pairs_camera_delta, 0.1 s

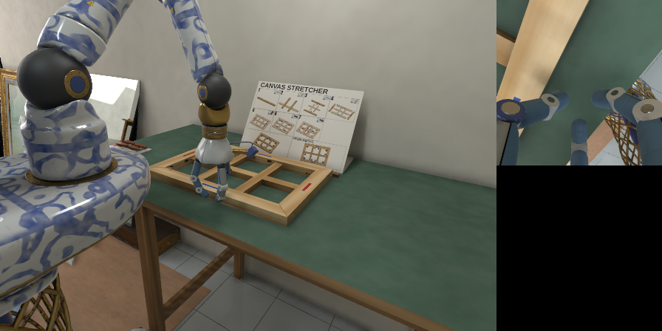R -84 69 743, -4 92 39, -53 31 -79, 29, tips 0 -21 147, 20 11 147, -20 12 147. Base. Camera 404, 3 -92 -38

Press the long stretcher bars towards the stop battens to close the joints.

position x=-1 y=+0 z=+2 grip=-1 thumb thumb_x=+0 thumb_y=+0 thumb_z=+0 index index_x=+0 index_y=+0 index_z=+0 middle middle_x=+0 middle_y=+0 middle_z=+0 | base forward=+0 left=+0 turn_left=+0.0
